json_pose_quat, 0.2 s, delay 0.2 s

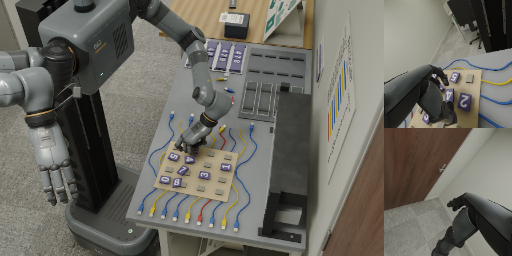R 359 -518 482, 0 -1 -100, 71 -71 0, 96, tips 17 -13 122, 29 106 123, 6 107 125, -18 107 121. L 415 7 53, 1 1 -100, 55 84 1, 23, tips 17 -19 108, 26 -74 109, 6 -44 74, -13 -40 67. Base. Camera 902 -932 1296, -31 61 -73, 89 45 -1
{"right": {"position": [0.359, -0.518, 0.482], "rotation": [0.002, 0.924, 0.382, -0.003], "gripper": 0.096, "thumb": [0.017, -0.013, 0.122], "index": [0.029, 0.106, 0.123], "middle": [0.006, 0.107, 0.125], "ring": [-0.018, 0.107, 0.121]}, "left": {"position": [0.415, 0.007, 0.053], "rotation": [0.006, 0.286, 0.958, 0.005], "gripper": 0.023, "thumb": [0.017, -0.019, 0.108], "index": [0.026, -0.074, 0.109], "middle": [0.006, -0.044, 0.074], "ring": [-0.013, -0.040, 0.067]}, "base": [0.000, 0.000, 0.000]}

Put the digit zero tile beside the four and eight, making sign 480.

{"right": {"rotation": [0.001, 0.924, 0.382, -0.003]}, "left": {"position": [0.393, -0.102, 0.052], "rotation": [0.003, 0.488, 0.873, 0.001], "index": [0.026, -0.073, 0.109]}}
